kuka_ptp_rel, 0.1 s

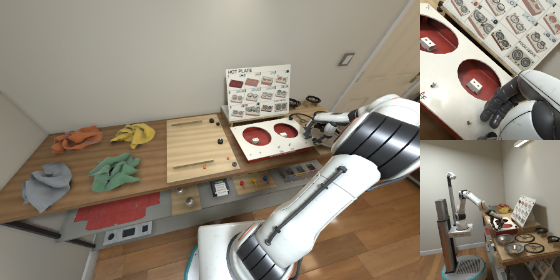R joints 57 28 79 16 80 -111, 510 -450 92, 0 0 -100, 95 30 0, 25, tips 22 44 177, 34 89 178, 9 89 178, -14 57 94, -30 56 84. Torso joints 432. Base. Head -5 45. Camera 22 147 622, 70 -6 -71, -9 -100 0

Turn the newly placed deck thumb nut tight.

PTP_REL {A1 0.35, A2 -0.48, A3 0.73, A4 0.06, A5 0.02, A6 -0.46}
GRIP(25.0)
